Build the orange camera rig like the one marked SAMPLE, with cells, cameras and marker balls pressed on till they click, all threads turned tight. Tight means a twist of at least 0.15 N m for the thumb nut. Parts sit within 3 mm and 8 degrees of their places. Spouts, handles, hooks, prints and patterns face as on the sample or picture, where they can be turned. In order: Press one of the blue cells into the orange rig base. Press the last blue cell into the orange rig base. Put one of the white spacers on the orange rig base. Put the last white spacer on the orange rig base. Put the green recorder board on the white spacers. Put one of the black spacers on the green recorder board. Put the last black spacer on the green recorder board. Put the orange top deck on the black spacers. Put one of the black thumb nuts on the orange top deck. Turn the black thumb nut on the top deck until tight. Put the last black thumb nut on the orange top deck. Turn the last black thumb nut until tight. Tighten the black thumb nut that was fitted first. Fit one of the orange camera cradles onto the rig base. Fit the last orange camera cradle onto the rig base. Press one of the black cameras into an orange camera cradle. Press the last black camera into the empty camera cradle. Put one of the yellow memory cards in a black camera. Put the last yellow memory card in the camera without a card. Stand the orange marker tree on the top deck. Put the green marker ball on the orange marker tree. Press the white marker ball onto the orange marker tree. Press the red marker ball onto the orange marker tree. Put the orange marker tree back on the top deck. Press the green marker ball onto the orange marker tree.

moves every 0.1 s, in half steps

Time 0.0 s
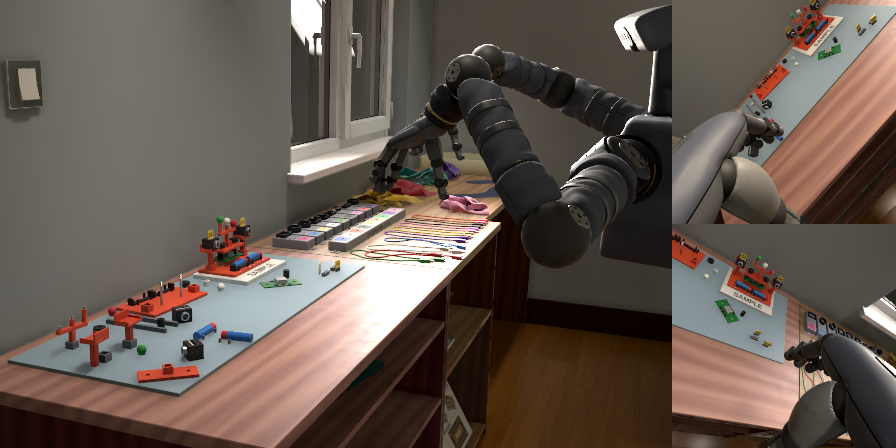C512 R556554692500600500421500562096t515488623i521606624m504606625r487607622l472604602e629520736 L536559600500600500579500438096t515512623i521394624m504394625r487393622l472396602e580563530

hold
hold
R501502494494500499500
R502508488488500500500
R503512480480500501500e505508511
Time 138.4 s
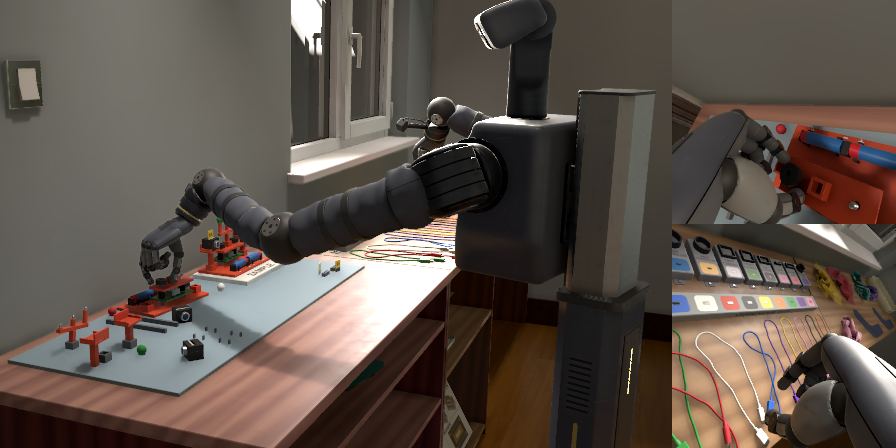C512 R560586794508600504473499596013t515527624i515566626m507544574r490540566l478539560e635564742 L410620665500600500593500537017t515476624i516431626m507457574r490460566l478461560e480584609

hold
L500500500
hold
Lt500495500i499505500
hold
Lt500495500i500506500
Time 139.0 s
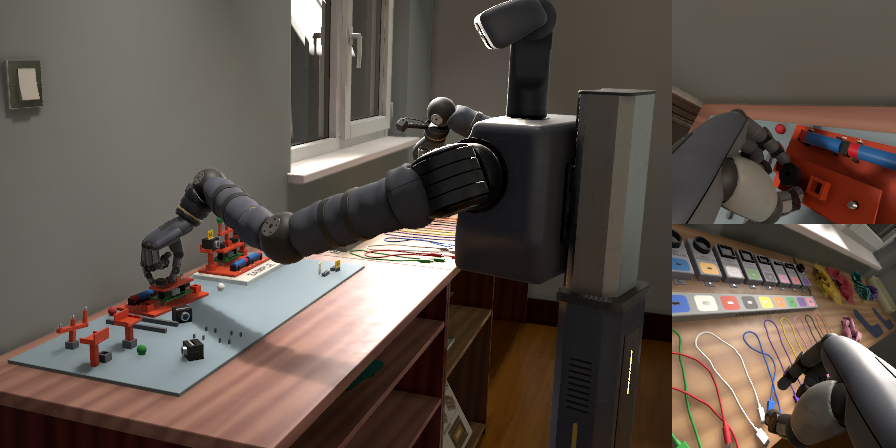C512 R560586794508600504473499596013t515527624i515566626m507544574r490540566l478539560e635564742 L410620665500600500593500537012t515473624i515434626m507457574r490460566l478461560e480584609

Lt500496500
L500500498500514500500t500496500i500501500
L500500498500556500500t500496500e486526440
L502502498500594500500t500496499i501508498
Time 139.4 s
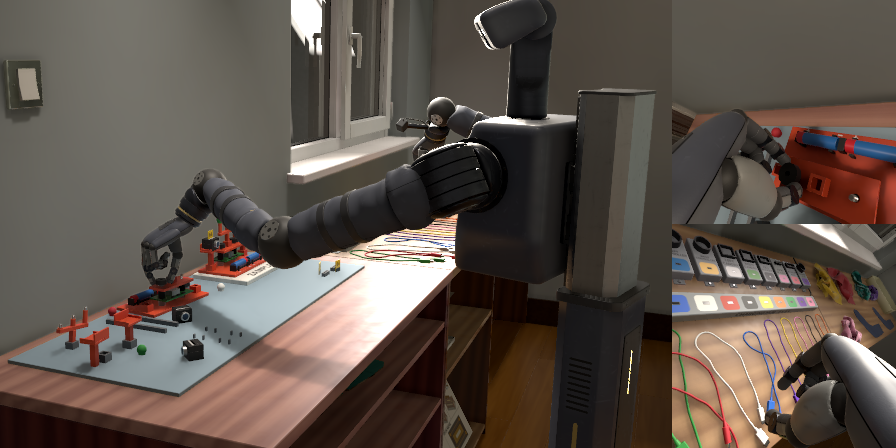C512 R560586794508600504473499596013t515527624i515566626m507544574r490540566l478539560e635564742 L410620665501600500596499529009t515469625i515434626m507457574r490460566l478461560e478586604

L501502496500612500500t501490497i503516496m500500498r500500498l501499498
L498500498500614500500t501484494i504522492m500500497r500500497
L500500498500610500500t501484494m500500497l501500497
L500500498502606500500t501483494i503521493m500500497r500500497l501500497e481480459
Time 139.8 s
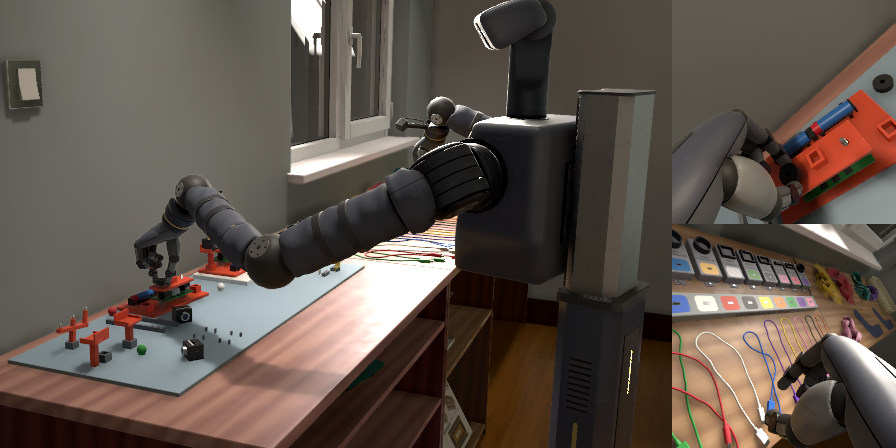C512 R560586794508600504473499596013t515527624i515566626m507544574r490540566l478539560e635564742 L410620665500600499583499444007t516469624i516437625m507457571r490460564l479461558e475589588

L498500500502600500500t501482494m500500497r500500497
L496498499502594498500m500500497r500500497l500500498
L496498501502572498500m500500497r500500497l500500498
L498498502502536500500
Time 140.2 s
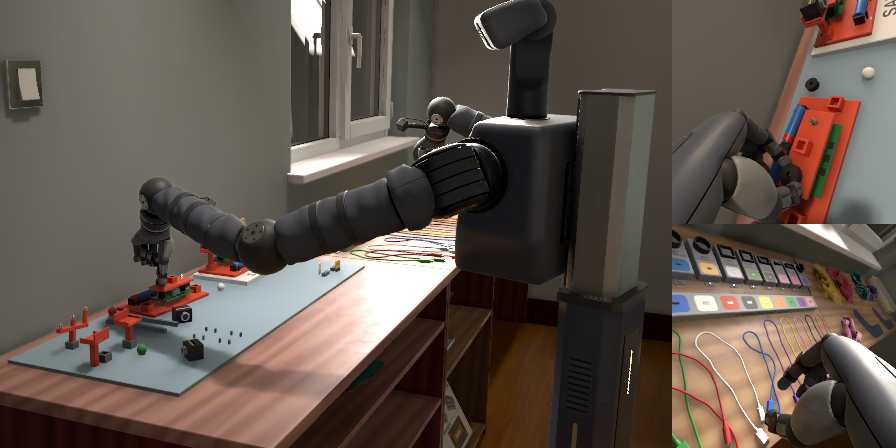C512 R560586794508600504473499596013t515527624i515566626m507544574r490540566l478539560e635564742 L410620665500600499536499407007t516469624i516437626m507457568r490460561l479461555e472582589

Li503519493m500500497r500499497l500499498
hold
hold
Lt501490497i501510497
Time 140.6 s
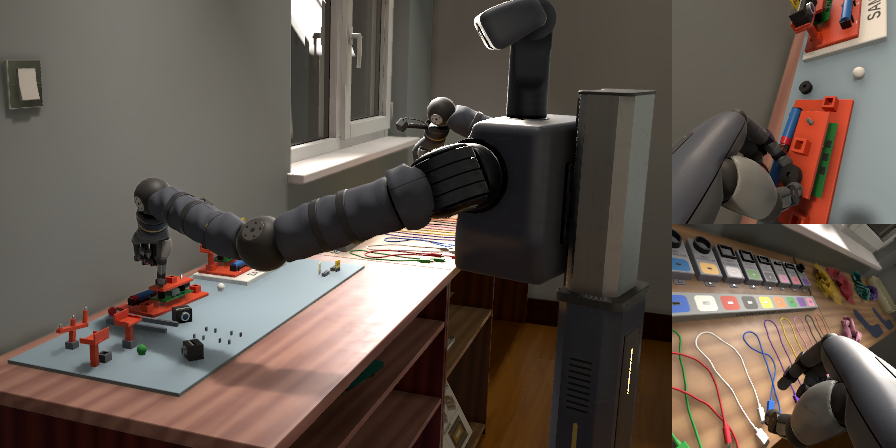C512 R560586794508600504473499596013t515527624i515566626m507544574r490540566l478539560e635564742 L409620665500600500527500404007t515470624i516438626m507457565r490459558l479460553e472582589

Lt501500500i499500500m500500501r500501501l500501501
L502494500t500501500i499498500
L502490500500494500500t500502500i500497500
L502486498500464500500t500503500i500497500
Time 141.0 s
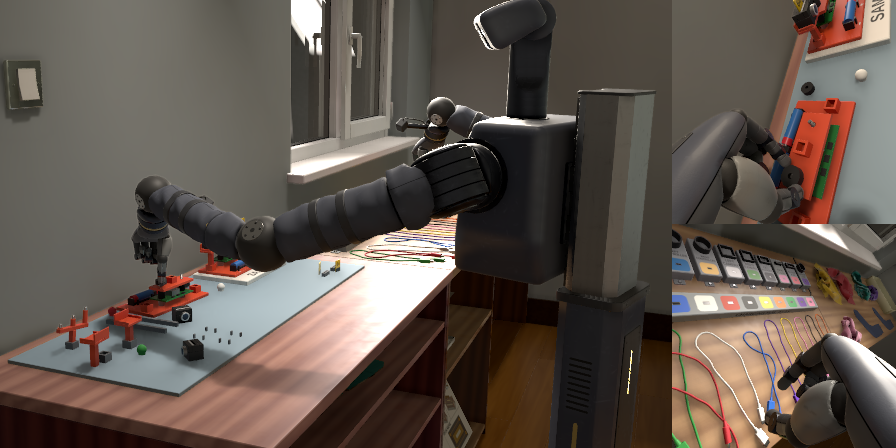C512 R560586794508600504473499596013t515527624i515566626m507544574r490540566l478539560e635564742 L410619665500600500532500405011t515472624i516435626m507457566r490460559l478461554e472582589

L502486496500430500500t500505500i500494500m500500502r500500502l501500502
L502490496500410500500t500504500m500500505r500500503l501501502
L502494500500402500500m499500506r500500503l501501503
L502498502500396500500i500499500m499500505l500500502
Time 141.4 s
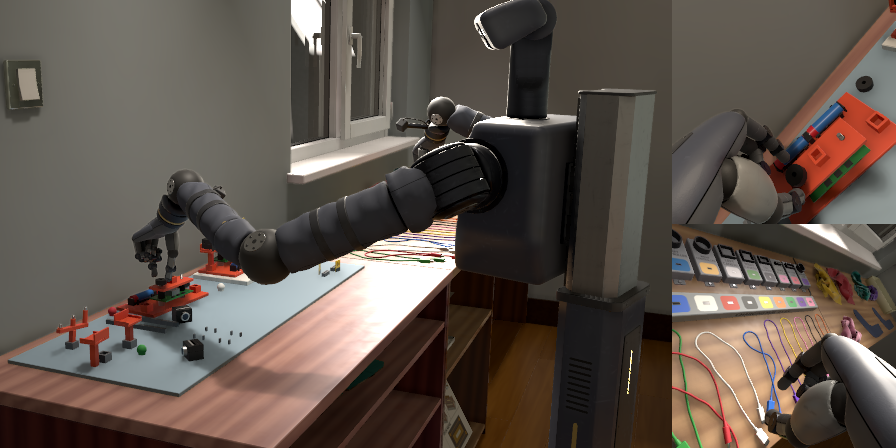C512 R560586794508600504473499596013t515527624i515566626m507544574r490540566l478539560e635564742 L410617665500600500583500445018t515476624i516430626m506457571r491461562l479462556e473587585

L501500504500390500500m500500504r500500502l500500502
L500502502500386500500m500500502r500500502l500500502
L498504502500384500500r500500502
L498508502498402500500r500500502l500500502
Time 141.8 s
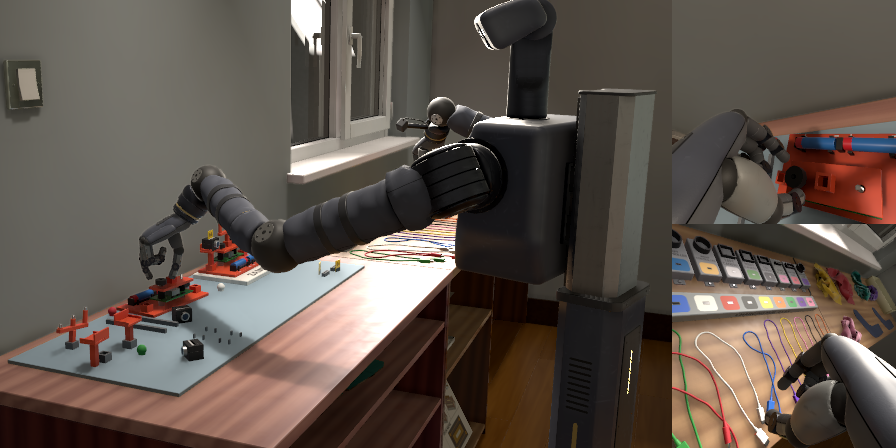C512 R560586794508600504473499596013t515527624i515566626m507544574r490540566l478539560e635564742 L410617665500600501599500514018t515476624i516429626m506457574r491461564l479462558e477586601

L502514502498446500500
L502518498498482500500m500499501r500499501
Lr500499501
hold
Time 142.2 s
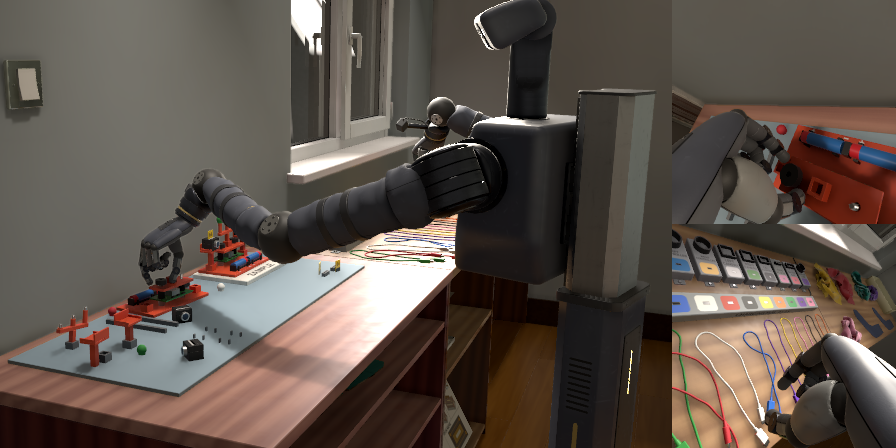C512 R560586794508600504473499596013t515527624i515566626m507544574r490540566l478539560e635564742 L410620665500600500593500537019t515476624i516429626m506456574r491460565l479461560e479584608

hold
hold
hold
L500500500t500498500i499504499
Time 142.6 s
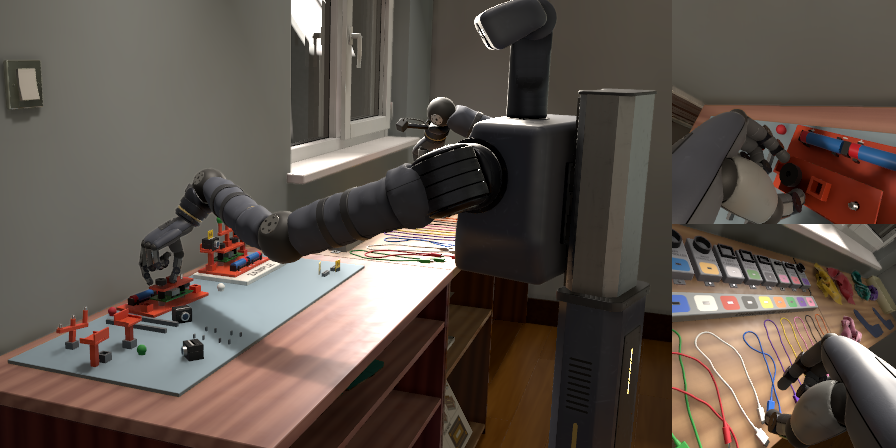C512 R560586794508600504473499596013t515527624i515566626m507544574r490540566l478539560e635564742 L410620665500600500593500537019t515476624i516430626m506456574r491460566l479461560e479584608

Lt500495500i500506500
Li500506500
L500500500500508500500t500496500i500505500
L502500500500546500500t500496500i500506500
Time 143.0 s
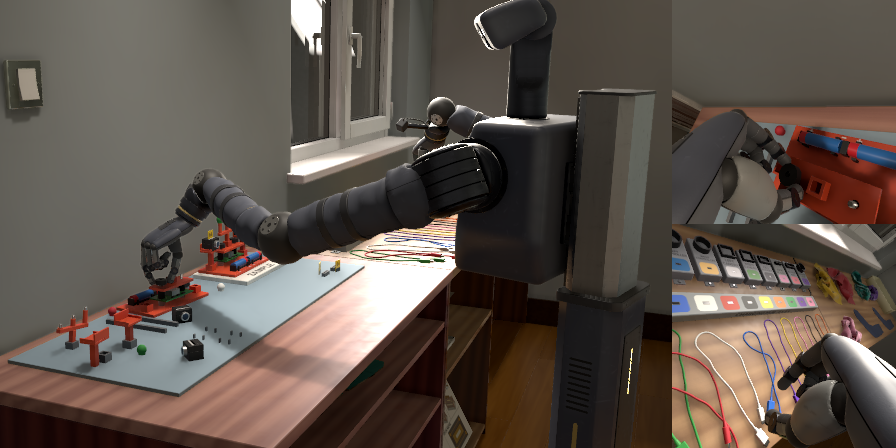C512 R560586794508600504473499596013t515527624i515566626m507544574r490540566l478539560e635564742 L410620665500600500594500535011t515472624i515435626m506456574r491460566l479461560e479584608

L502500498500588498500t500496500i500502499
L502500496500610498500t499496500e479526400
L500502498502614500500t500498499i501507498
L500500498502610500500t500492498i502515497m500500498r499500498l500499498
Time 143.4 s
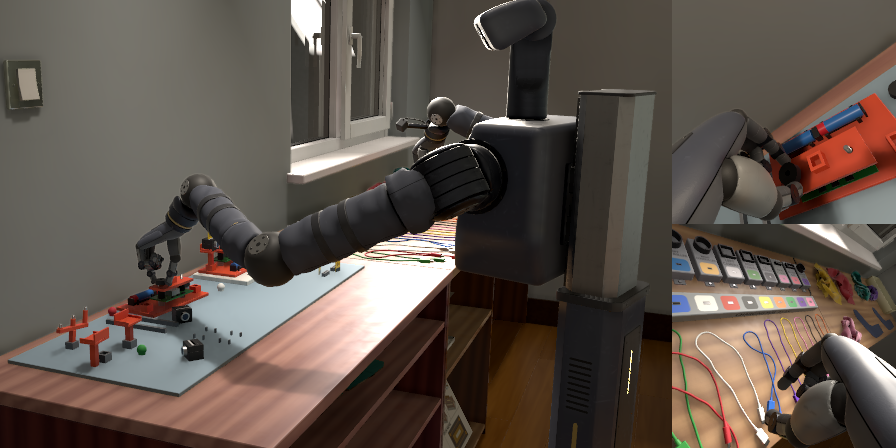C512 R560586794508600504473499596013t515527624i515566626m507544574r490540566l478539560e635565743 L410620665500600499589500455009t516469624i515435626m506456575r491460566l479461560e475589590

L500500498502606500500t500485495i503521494m500500497r499500497l501500497e484482456
L498500500502600498500t501482494i504522493m500500497l501499497
L496500499500594498500m500500497r500500497l501499497
L496500501502578500500m500500497r500500497
